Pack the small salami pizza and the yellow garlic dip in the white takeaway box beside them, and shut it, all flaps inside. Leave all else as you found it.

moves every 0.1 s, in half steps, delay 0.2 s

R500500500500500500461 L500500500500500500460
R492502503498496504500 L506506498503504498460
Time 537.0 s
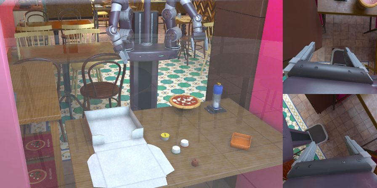C523 R474647737544590498496499400094e462539777 L604635770509590457402501482094e555536818

R479508509499488511500 L512516493509512493460
R460518513496476521500 L524530482513524485483
R440526514492464532500 L537542469519536475500
R419530512487450543500 L545546450521544466500
R405530508484438551500 L552540430517548457500
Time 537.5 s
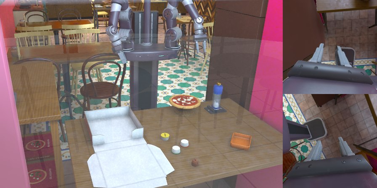C523 R468650739535594500508497400055e462539777 L608640767511592463401510495041e561536816

R405524495479430552500 L549522409506546449500
R413516482478424550500 L540498395494542444500
R431504463473428544500 L531484387486540443500
R449492441465436537500 L522482382483538445500e507536457
R473478422456446529500 L513494379481542449500
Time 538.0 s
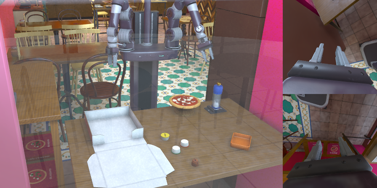C523 R446656738495600491563496423055e461540777 L620646746535585461419548533041e574541801

R497466408449454519500 L501514378482546453500
R516460409449454512500 L483534384482550461500
R534462423455450510500 L464546391483552465500
R555470450463438511500 L444550402481554472500
R572482479473424514500 L427552415478554479500
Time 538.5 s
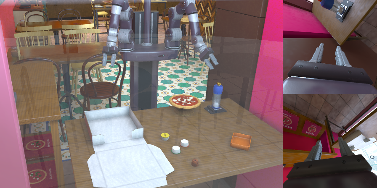C523 R443650717489586449592489462055e461540778 L621650716544561434462579548041e579553785

R580492502481420512500 L412554432476554486500
R575498515487426510500 L399554444474552490500
R562502521492440509500 L391552460474550495500
R546504520495458504500 L385548475474548500500
R528502514498476501500 L390542489475544504500
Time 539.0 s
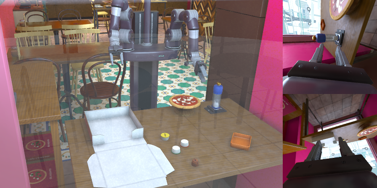C523 R460647714518575436597498525055e460540777 L600664696516540410497592540041e583573767

L402536500479538506500
R502498503500496500500 L424526506482530506500
L446516509486520505500
L469508506492512503500
hold
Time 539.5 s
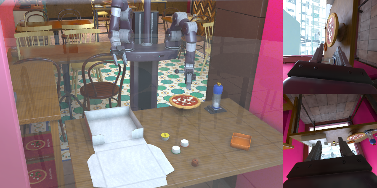C523 R465648715527575439592500540055e460541776 L576674693485523404504597523041e582592758

hold
hold
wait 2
R500496503
L500496503
hold
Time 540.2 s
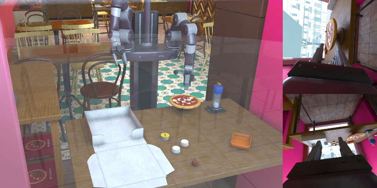C523 R465648715527575439592500540055e460541776 L573675694481521404504598521041e582595758

hold
R500498503
L498504494
L498512484
L496520468
L493526455
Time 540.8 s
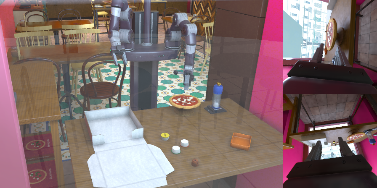C523 R465647716527575439592500540055e460541776 L573676693481521404504598521041e582595757

L492528451
L492524451
L492516453
L493506458
L492502463
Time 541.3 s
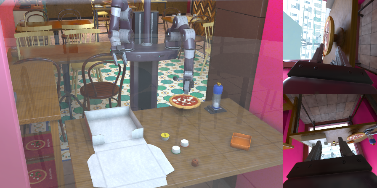C523 R465648715527575439592500540055e460541776 L571682681481521404504598520041e579603752

L493502468
L494500476
L498498484
L499498493
hold
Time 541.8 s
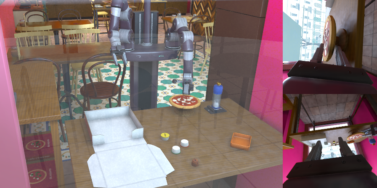C523 R465648715527575439592500540055e460540776 L569683672481521404504598520041e576607749

hold
hold
L501498502500500500497
hold
L501498502500500500497
L500498503
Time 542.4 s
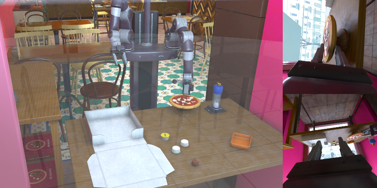C523 R465648716527575439592500540055e460540776 L569684671481521404504598521038e576607749

L500498503500500500497
hold
L501498502500500500497
hold
L500498503500500500497
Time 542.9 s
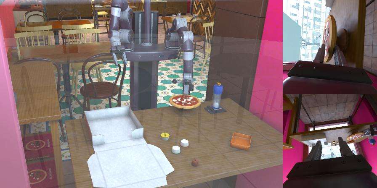C523 R465648716527575439592500540055e460540776 L569684671481521404504598521029e576607749

hold
L498498501500500500497
hold
L500496500498500501497
hold
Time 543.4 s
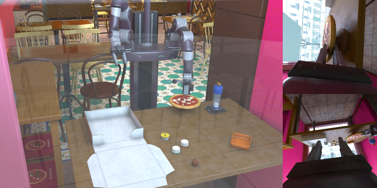C523 R465648716527575439592500540055e460540776 L569684671481521404504598521023e576607749

L501498502
hold
L500498503499500498497
L500498503499500498496
L500500503502500499508
